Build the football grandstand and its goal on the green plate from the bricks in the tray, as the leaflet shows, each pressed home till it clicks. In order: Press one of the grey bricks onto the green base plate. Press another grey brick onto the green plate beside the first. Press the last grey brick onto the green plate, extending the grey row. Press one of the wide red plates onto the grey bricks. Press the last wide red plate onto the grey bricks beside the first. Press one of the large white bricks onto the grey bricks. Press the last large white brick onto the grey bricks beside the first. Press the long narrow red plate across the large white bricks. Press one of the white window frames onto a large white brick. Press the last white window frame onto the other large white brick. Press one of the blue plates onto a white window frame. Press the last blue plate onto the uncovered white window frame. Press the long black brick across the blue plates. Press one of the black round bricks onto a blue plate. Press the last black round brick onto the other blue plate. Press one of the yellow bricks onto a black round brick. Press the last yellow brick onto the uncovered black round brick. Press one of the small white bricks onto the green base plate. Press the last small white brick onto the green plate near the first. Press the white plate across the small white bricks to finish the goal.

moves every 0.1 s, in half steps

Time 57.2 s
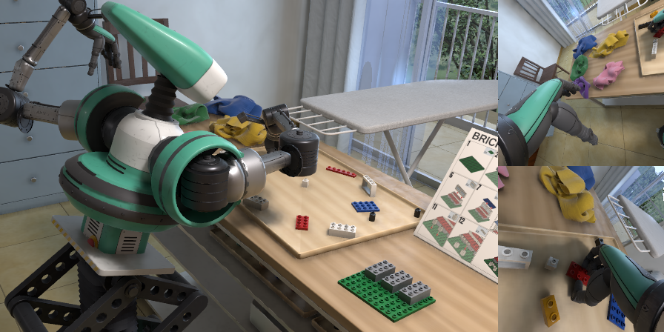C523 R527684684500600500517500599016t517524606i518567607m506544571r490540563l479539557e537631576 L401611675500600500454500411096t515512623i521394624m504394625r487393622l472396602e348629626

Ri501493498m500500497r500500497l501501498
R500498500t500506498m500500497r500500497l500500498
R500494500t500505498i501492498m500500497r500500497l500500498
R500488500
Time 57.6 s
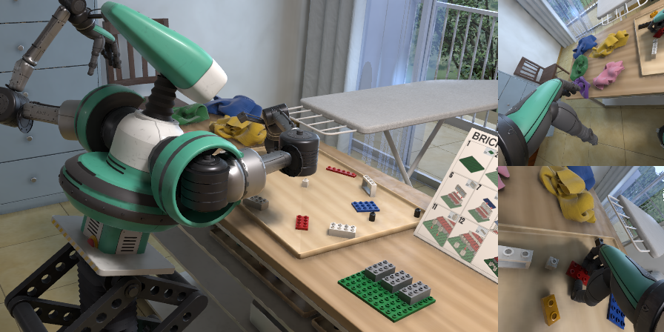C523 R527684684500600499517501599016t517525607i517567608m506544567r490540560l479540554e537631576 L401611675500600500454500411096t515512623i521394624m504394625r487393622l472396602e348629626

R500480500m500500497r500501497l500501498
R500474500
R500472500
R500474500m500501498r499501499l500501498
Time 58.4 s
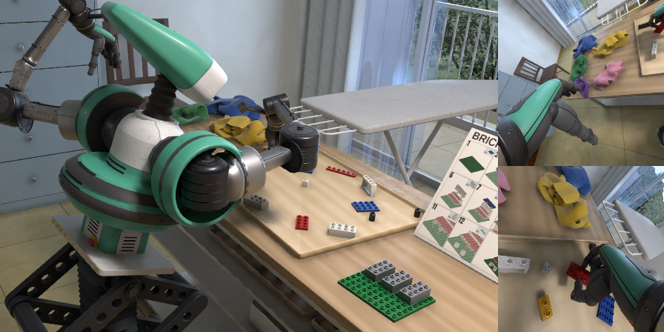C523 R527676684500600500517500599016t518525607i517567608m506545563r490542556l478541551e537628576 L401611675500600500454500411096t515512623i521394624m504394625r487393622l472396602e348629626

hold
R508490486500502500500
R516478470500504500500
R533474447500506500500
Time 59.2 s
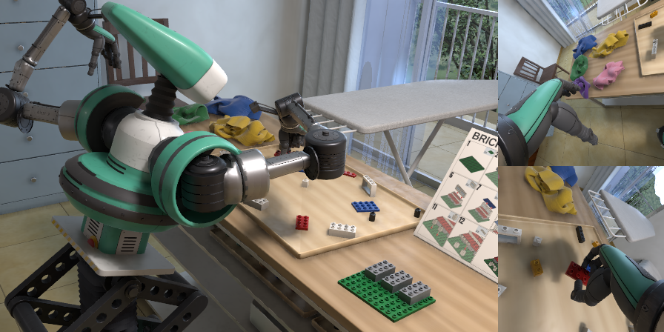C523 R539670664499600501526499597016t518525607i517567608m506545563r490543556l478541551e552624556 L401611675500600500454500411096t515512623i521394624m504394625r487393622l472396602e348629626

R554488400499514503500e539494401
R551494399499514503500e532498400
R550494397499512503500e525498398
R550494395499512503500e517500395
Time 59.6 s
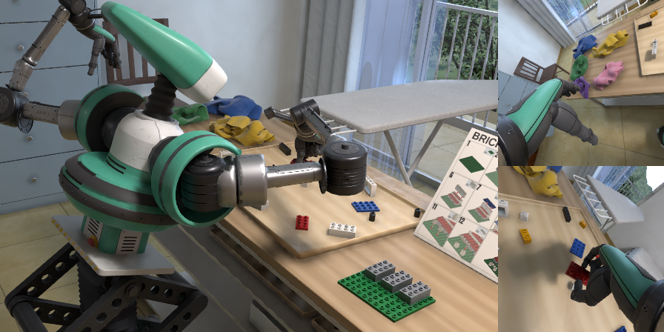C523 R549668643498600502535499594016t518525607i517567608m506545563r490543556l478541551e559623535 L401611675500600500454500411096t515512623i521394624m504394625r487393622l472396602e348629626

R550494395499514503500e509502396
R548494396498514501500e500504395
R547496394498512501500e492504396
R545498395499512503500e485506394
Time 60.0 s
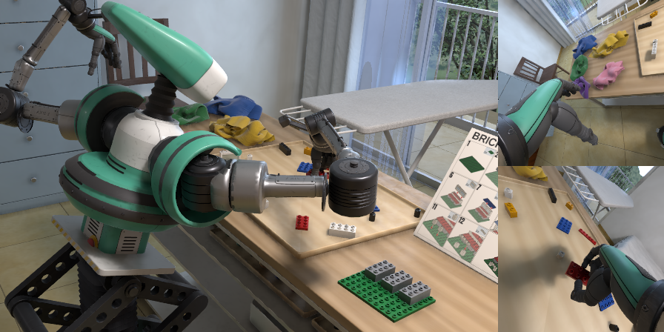C523 R559667621498600502544499590016t518525607i517567608m506545563r490543556l478541551e559624513 L401611675500600500454500411096t515512623i521394624m504394625r487393622l472396602e347629626

R544500393499514503500e477508395
R543500394499514503500e469508398
R543498394501512502500e460508397
R540502392501512502500e453510407
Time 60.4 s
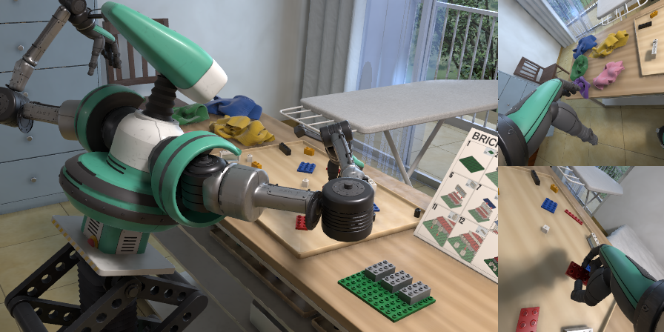C523 R568667599496600504552499585016t518525607i517567608m506545563r490543556l478541551e553626491 L401611675500600500454500411096t515512623i521394624m504394625r487393622l472396602e348629626

R539500391499514503500
R537500391499514503500
R534504393501512502500
R534502393500512500500
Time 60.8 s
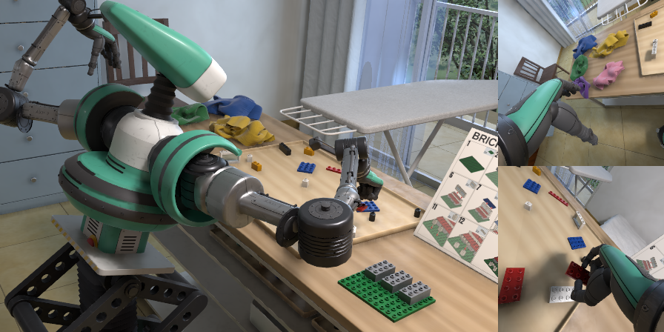C523 R576667576496600505560498580016t518525607i517567608m506545563r490543556l478541551e540628473 L401611675500600500454500411096t515512623i521394624m504394625r487393622l472396602e347629626

R533502391500514500500
R531504392501514502500e430514441
R531504392501514502500
R531506392501512502500
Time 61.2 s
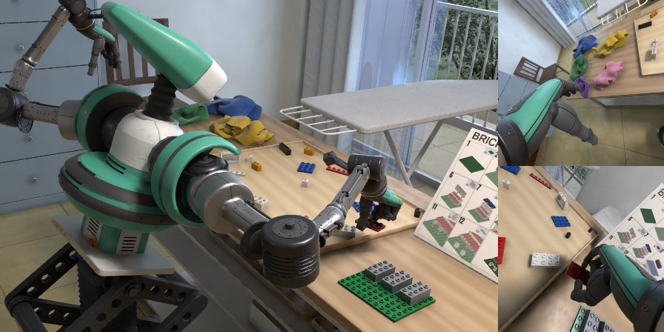C523 R582668553496600506568498573016t518525607i517567608m506545563r490543556l478541551e525630460 L401611675500600500454500411096t515512623i521394624m504394625r487393622l472396602e348629626

R528506390501512502500
R526508389501512502500
R524510390501514502500e439512476
R524512394500514500500e446514482
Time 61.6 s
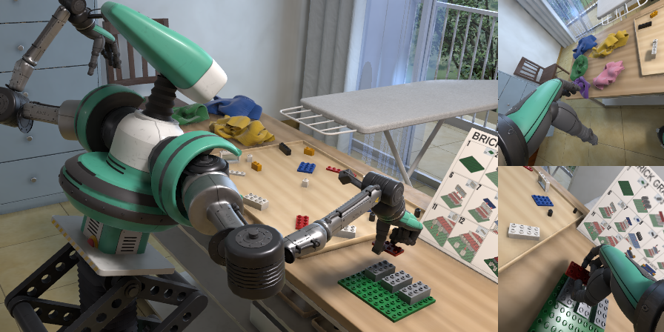C523 R588670530496600508574498567016t518525607i517567608m506545563r490543556l478541551e511632453 L401611675500600500454500411096t515512623i521394624m504394625r487393622l472396602e348629626

R520514402500512500500e454512488
R517518416499510503500
R513516435501508502500
R508518458
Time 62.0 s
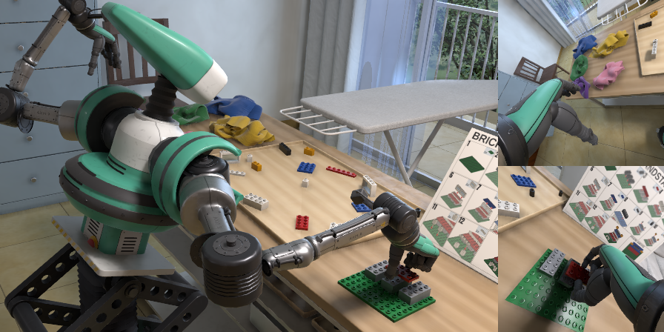C523 R592673512495600509579498561016t518525607i517567608m506545563r490543556l478541551e503633451 L401611675500600500454500411096t515512623i521394624m504394625r487393622l472396602e348629626

R502516478
R501510491
hold
hold
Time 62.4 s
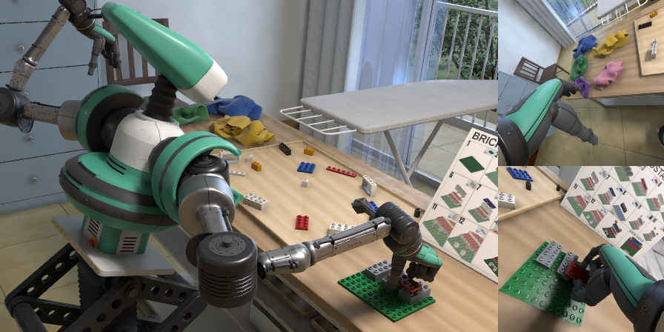C523 R592675509495600509580498561016t518525607i517567608m506545563r490543556l478541551e501633451 L401611675500600500454500411096t515512623i521394624m504394625r487393622l472396602e348629626

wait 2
R501498502497500499500
R503500501t499505498i502491496
R503502501
R502506499
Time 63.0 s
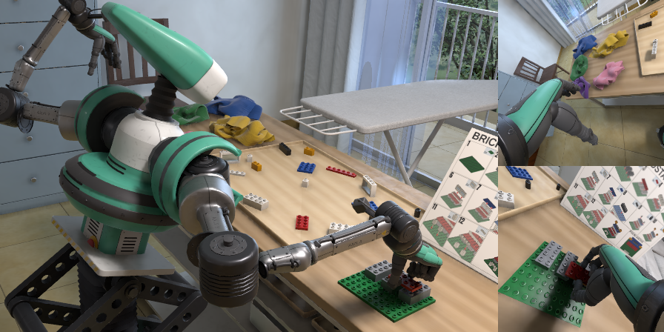C523 R592676510496600508580499561016t517525607i518567608m506545563r490543556l478541551e502633451 L401611675500600500454500411096t515512623i521394624m504394625r487393622l472396602e348629626

R500508500
R500508500
R500508500
R500508500
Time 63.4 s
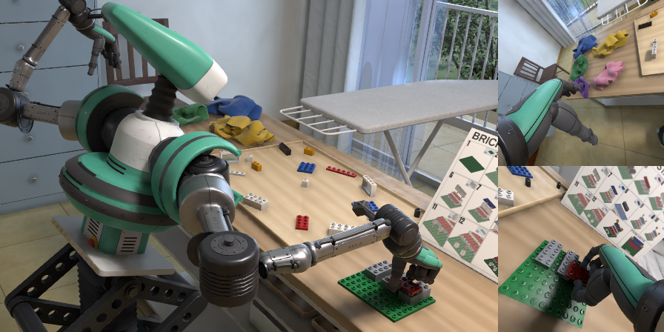C523 R592677510496600508580499561016t517525607i518567608m506545563r490543556l478541551e502633451 L401611675500600500454500411096t515512623i521394624m504394625r487393622l472396602e348629626

hold
hold
R500502500500502500500
hold
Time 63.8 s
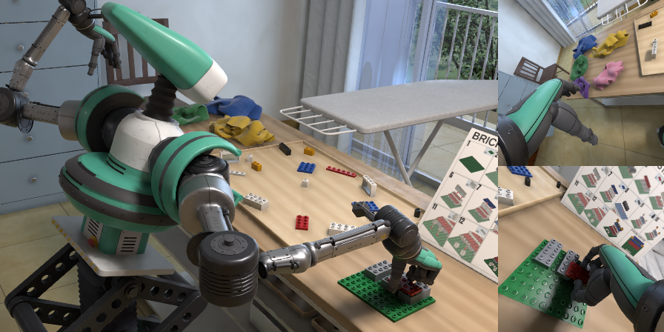C523 R592678510496600508580499560016t517525607i518567608m506545563r490543556l478541551e502633451 L401611675500600500454500411096t515512623i521394624m504394625r487393622l472396602e348629626

R499502498500502500500
hold
hold
R500500500
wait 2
Rt500503499i500496498
Rt500500499i500499500
Rt500499500i500501500
R500500500t500498500i500502500
Rt500497500i500502500
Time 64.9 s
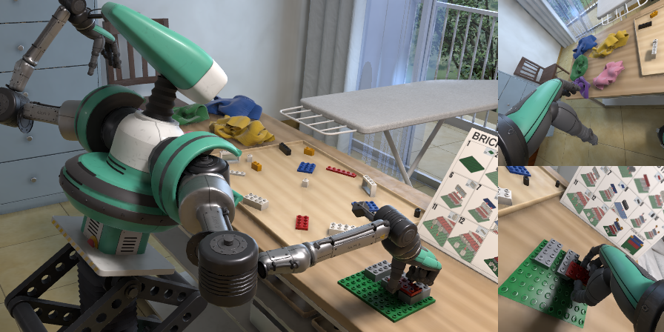C523 R592678509496600508580499559018t517524607i518568608m506545563r490543556l478541551e501633451 L401611675500600500454500411096t515512623i521394624m504394625r487393622l472396602e348629626

Rt500497500i500503500
Rt500497500i500504500m500500501
Rt499499500i499504500m500499505r500499502l501498503
Rm500500506r500498506l500498505
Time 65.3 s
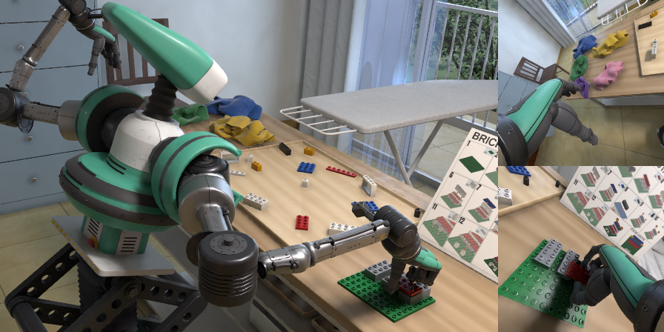C523 R592678509496600508580499559023t517520607i518572608m506544565r490543556l478541551e501633451 L401611675500600500454500411096t515512623i521394624m504394625r487393622l472396602e348629626

Ri499501500m500500506r500499504l500499504
Rm500500506r500499506l500499505
R500498500m500499505r500499505
R500494500r500498503l501500503
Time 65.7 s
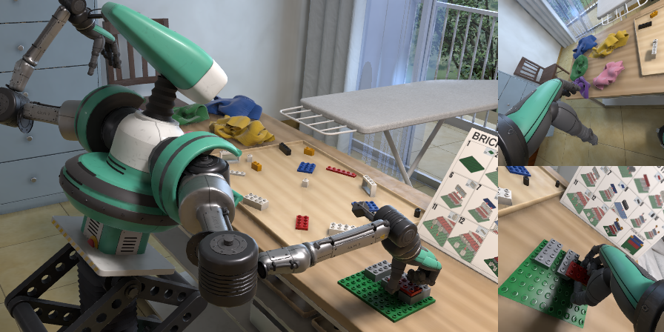C523 R592678509496600508580499559023t516520607i517573608m506544573r490541564l478539558e501633451 L401611675500600500454500411096t515512623i521394624m504394625r487393622l472396602e348629626

R500490500r500500502
R500486500r500500501l500500501
R500484500l500500501
R500486500
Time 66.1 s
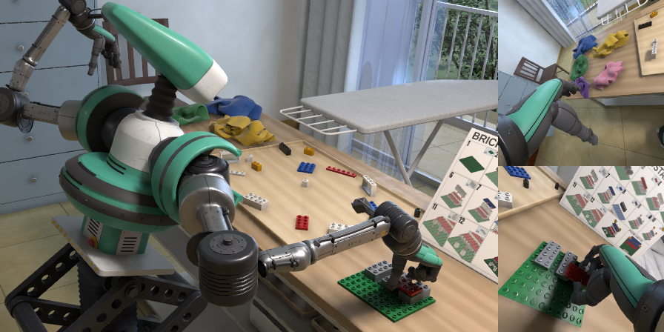C523 R592675509496600508580499559023t516520607i517573608m506543574r490540566l478539559e501633451 L401611675500600500454500411096t515512623i521394624m504394625r487393622l472396602e348629626

hold
hold
hold
Rt501506500i501494500
Rt501512500i501489500
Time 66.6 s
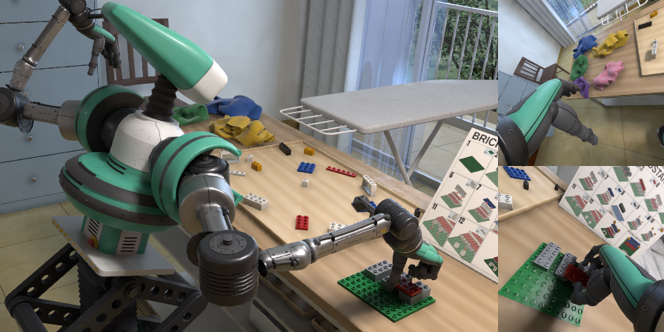C523 R592674509496600508580499559021t517522607i517572608m506543574r490540566l479539560e502633451 L401611675500600500454500411096t515512623i521394624m504394625r487393622l472396602e348629626

Ri501488500
Rt500508500i501489500
Rt500504499i500494499
Rt500504499
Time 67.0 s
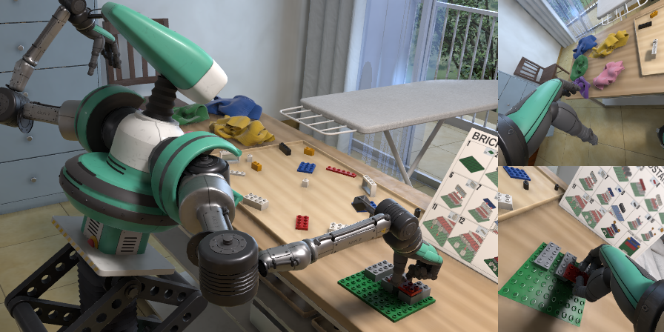C523 R592674509496600508580499559002t517534607i518558608m506543574r490540566l479539560e502633451 L401611675500600500454500411096t515512623i521394624m504394625r487393622l472396602e348629626

Rt500498499i500497499
Rt501501497i502492496m500500498r500500498l500500498
Rt500501500i500499500m500500501r500500501l501500500
Rt500503499i500498499m500501500r499500500
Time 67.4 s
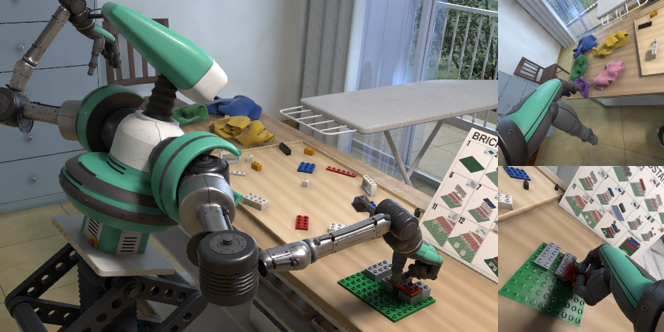C523 R592674509496600508580499559000t518535605i520553606m506543573r490540565l479539559e502633451 L401611675500600500454500411096t515512623i521394624m504394625r487393622l472396602e348629626

Rt501509496i501495497m500500498r500500498l500500498
Rt500500501i500502501m500500501r500500501l500500501
R499500498497500497500t500499502i499504502r500500501l500500501
R500500496489500494500i499505503m500500502
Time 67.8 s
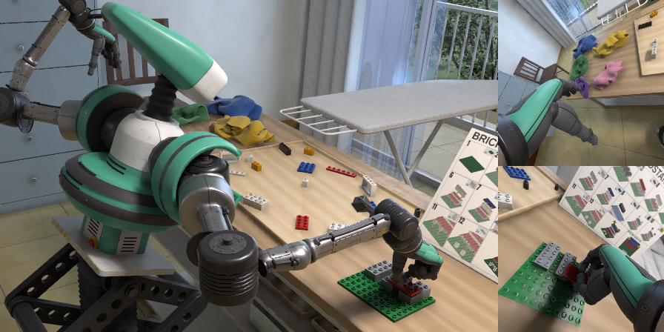C523 R592674509497600507580498559000t518538605i519555607m506543574r490540566l479539559e501633451 L401611675500600500454500411096t515512623i521394624m504394625r487393622l472396602e348629626

R502502495486500492500i499502501
R501508497e503504501
R499514498497500499500
R499514498
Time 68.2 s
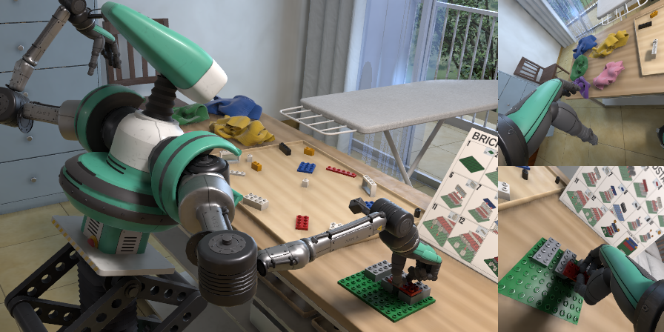C523 R593676508500600501580499560000t518537606i519557607m506543574r490540566l479539560e501633451 L401611675500600500454500411096t515512623i521394624m504394625r487393622l472396602e348629626

R499518498
R500522500i500501501
R502528499t500499502
R502528499t500500501i500500501
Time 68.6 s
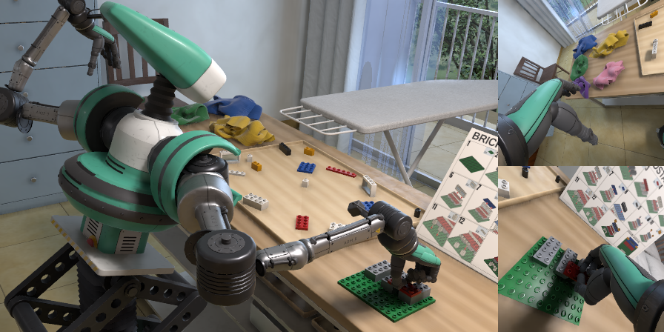C523 R593677509501600501580498559000t518538604i519556606m506543574r490540566l479539560e501632451 L401611675500600500454500411096t515512623i521394624m504394625r487393622l472396602e348629626

R499530498t500502500i500498500m500500498r500500498l500500498
Rt501505499i501495499m500500497r500500497l501500497
R499518498t501506498i501494498m500500497r500500497
R499496496t501505499m500500497r500500497l501501497
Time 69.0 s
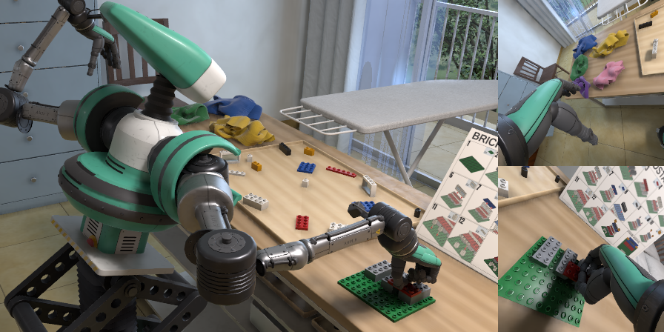C523 R593677509501600501580498559000t518541602i520554604m506543572r490540563l479539557e501632451 L401611676500600500454500411096t515512623i521394624m504394625r487393622l472396602e348629626

R497484497t501503500i500496500m500500497r500500497
Ri500497500m500500497r500500497l500500498
R498492501t500496503i499505503m500499503r500500505l500499504
Ri499505503r500501504
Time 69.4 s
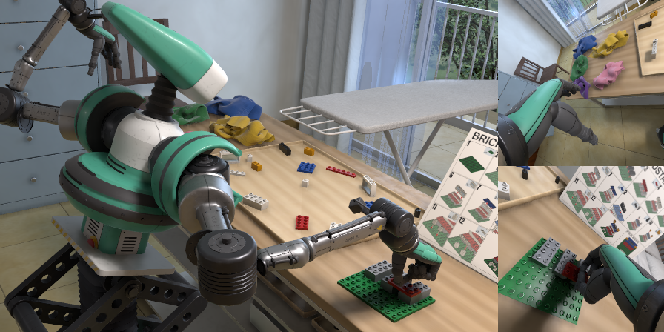C523 R593675508500600501580499559000t518541604i519553606m507543569r490540562l479539556e501632451 L401611675500600500454500411096t515512623i521394624m504394625r487393622l472396602e348629626

Rr500501504
Rm500501502
Rt500498500i500501500r500500501
R500496500t500498500i500501500
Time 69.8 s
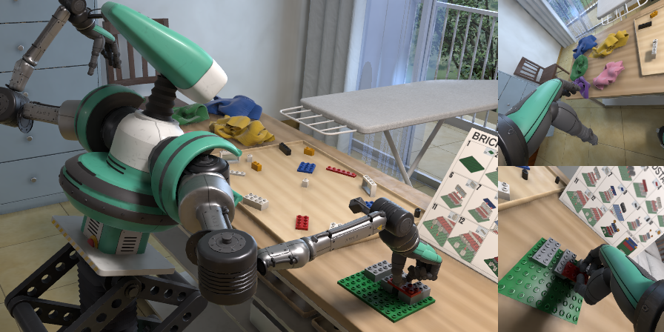C523 R593675508500600501580500559000t518537606i519558608m507543574r490541566l479539559e501632451 L401611675500600500454500411096t515512623i521394624m504394625r487393622l472396602e348629626

R500492500i500501500
R500488500
R500484500
R500478500
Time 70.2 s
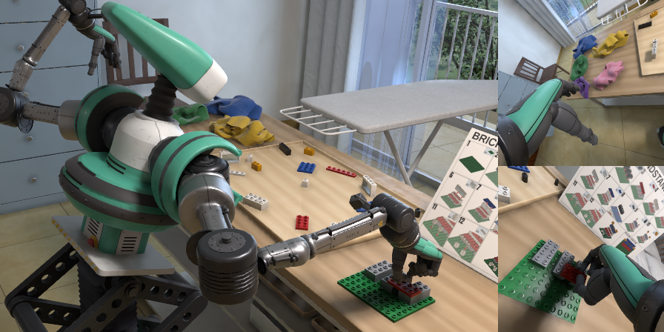C523 R593672508500600501580499559000t518536606i519558608m507543574r490541566l479539559e501632451 L401611675500600500454500411096t515512623i521394624m504394625r487393622l472396602e348629626

R500474500
R500476500
R500482500
R500490500
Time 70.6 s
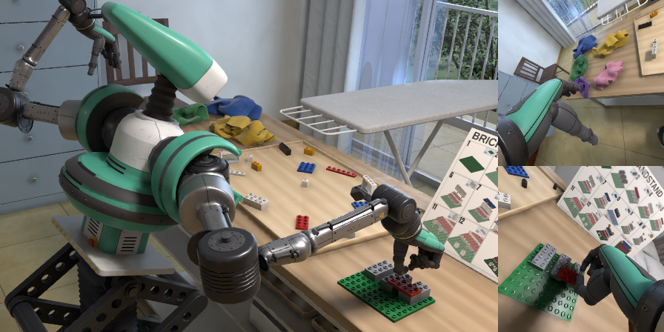C523 R593668508500600501580500559000t518536606i519558608m507543574r490541566l479539559e502631451 L401611675500600500454500411096t515512623i521394624m504394625r487393622l472396602e348629626

R500496500
hold
hold
B498499499
B490495493
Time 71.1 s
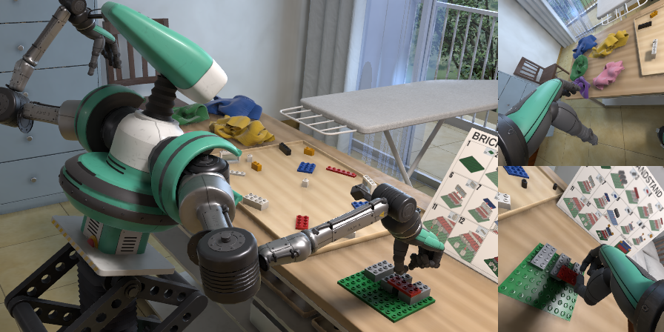C523 R592668508500600500581500559000t518536606i518559608m507543574r490541566l479539559e502631451 L402611675500600500454500411096t515512623i521394624m504394625r487393622l472396602e348629626

B479489484
B470485478
B470484478
B478488484
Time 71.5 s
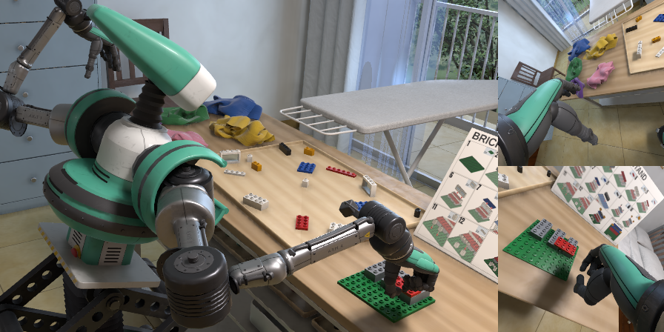C523 R583668485500600501584499554000t518536606i518559608m507543574r490541566l479539559e491631437 L402610664500600500449500414096t515512623i521394624m504394625r487393622l472396602e347629620

hold
hold
hold
hold
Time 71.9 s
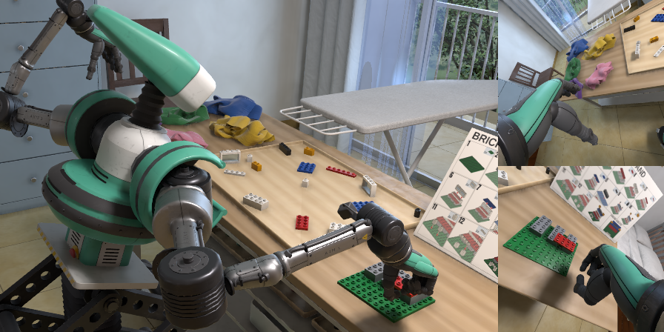C523 R583668485500600500584500554000t518536606i519559608m507543574r490541566l479539559e489631434 L404611665500600499448499415096t515512623i521394624m504394625r487393622l472396602e346629619

hold
hold
hold
hold
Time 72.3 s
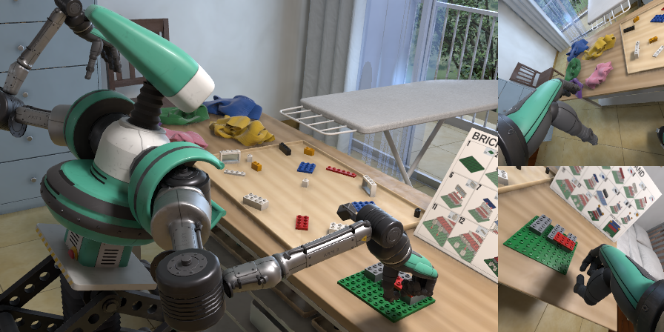C523 R583668485500600501584500554000t518536606i519559608m507543574r490541566l479539559e489631433 L403611664500600500448500414096t515512623i521394624m504394625r487393622l472396602e346629619

hold
hold
R496488512500502500500t500496500i499504500
R494478530500506500500t500490501i499509500
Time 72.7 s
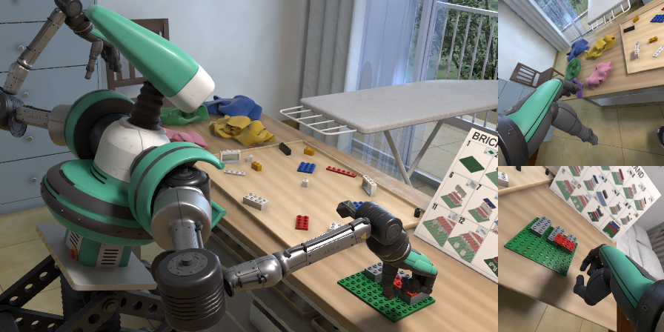C523 R583666486500600501585499553004t518534606i518561608m507543574r490541566l479539559e489631433 L403611664500600500448500414096t515512623i521394624m504394625r487393622l472396602e346629619

R493476559500510500500t499486501i498514500
R491480583500516500500t499488501i499513500
R492486602500518500500t499491501
R495492609500520500500t499496499e572494519
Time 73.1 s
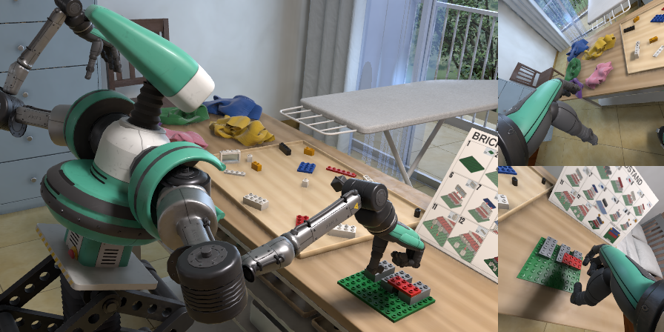C523 R581663504500600501590499543025t517519608i517575608m507543574r490541566l479539559e496629435 L403611664500600500448500414096t515512623i521394624m504394625r487393622l472396602e346629619

R496496613500520500500e589500532
R498500612500520500500
R496502613500520500500
R494504612500520500500
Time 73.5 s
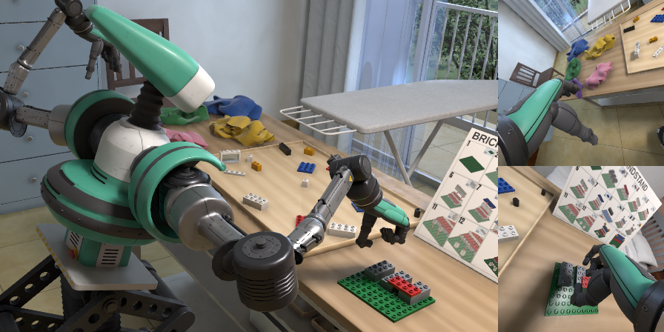C523 R581663528500600500595500530026t516519606i517576608m507543574r490541566l479539559e516628443 L403611664500600500448500414096t515512623i521394624m504394625r487393622l472396602e346629619

R489506611500522500500
R483508612500522500500
R474510611500520500500
R464512606500520500500
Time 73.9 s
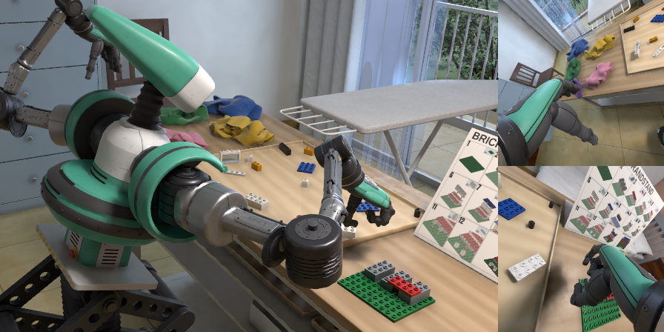C523 R576665551500600500599500515026t516519606i517576608m507543574r490541566l479539559e536629460 L403611664500600500448500414096t515512623i521394624m504394625r487393622l472396602e346629619

R453514600500522500500e566500603
R443516593500522500500e555498603
R432518584499520498500e544500603
R422522575500518500500e534506605
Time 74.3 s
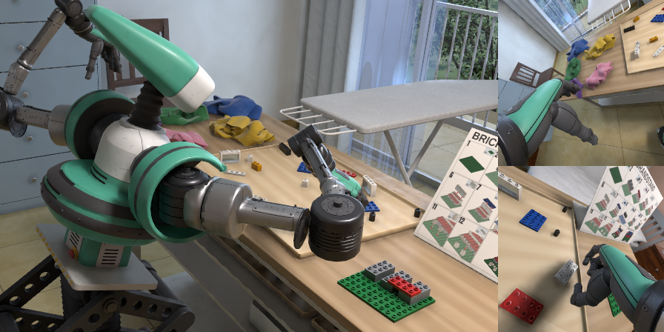C523 R564669570500600500600500500026t516519606i517576608m507543574r490541566l479539559e548629482 L403611664500600500448500414096t515512623i521394624m504394625r487393622l472396602e346629619

R416522565500516500500e524498596
R415524552500514500500e515480589
R427524539500512500500e507466574
R441524525501510502500e502464555
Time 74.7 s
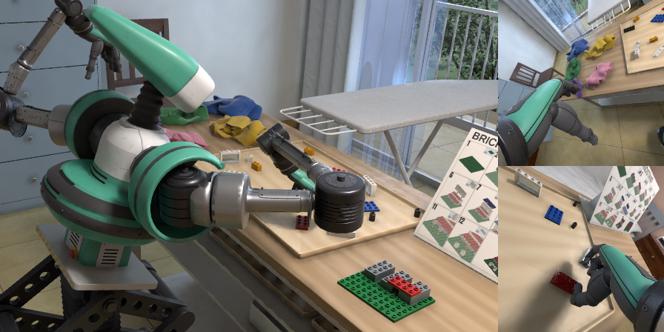C523 R548674580501600500599499490026t516519606i517576608m507543574r490541566l479539559e551626501 L403611664500600500448500414096t515512623i521394624m504394625r487393622l472396602e346629619

R463522514501506502500e500472532
R481516507e498484518
R492510501
R497504499
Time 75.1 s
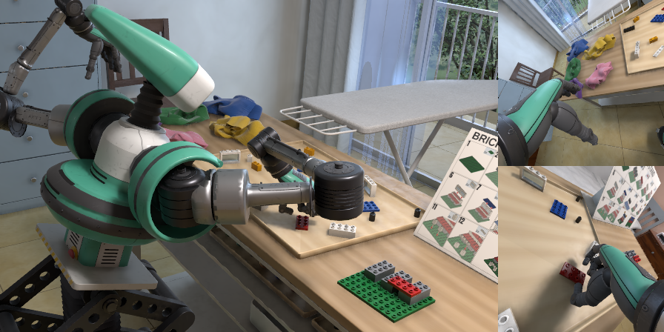C523 R543677582500600500599500488026t516519606i517576608m507543574r490541566l479539559e551622506 L403611664500600500448500414096t515512623i521394624m504394625r487393622l472396602e346629619

hold
hold
R504504500e499492498
R507510502e499488498
R504514500500498500500e498490501
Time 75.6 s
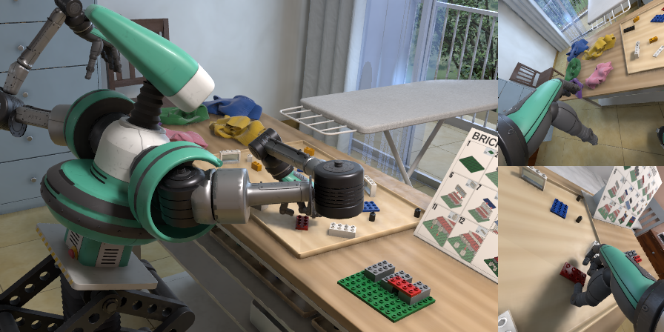C523 R544678582500600500599500488026t516519606i517576608m507543574r490541566l479539559e551621506 L403611664500600500448500414096t515512623i521394624m504394625r487393622l472396602e346629619

R502518499e499496503
R500520500e500500504
R500518500
R500516500
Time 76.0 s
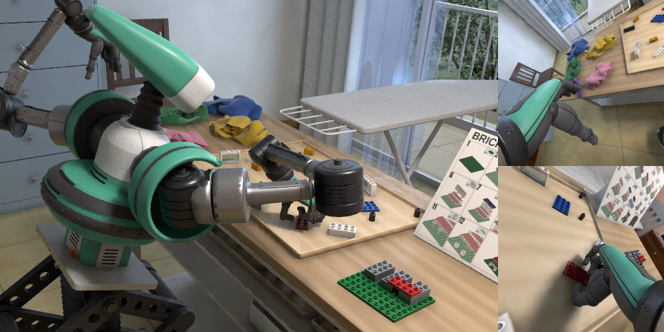C523 R545682582500600500599500489026t516519606i517576608m507543574r490541566l479539559e551621506 L403611664500600500448500414096t515512623i521394624m504394625r487393622l472396602e346629619

R500514500
R500508500
Ri499500500
hold
hold
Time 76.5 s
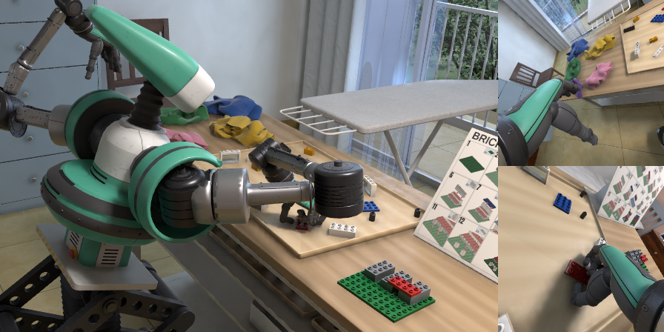C523 R545684582500600500599500489026t516519606i516575607m507543574r490541566l479539559e551621506 L403611664500600500448500415096t515512623i521394624m504394625r487393622l472396602e346629619

Rt501505500i501495500
Rt501511500i501489501
Rt501511500i501489501
Ri501495501
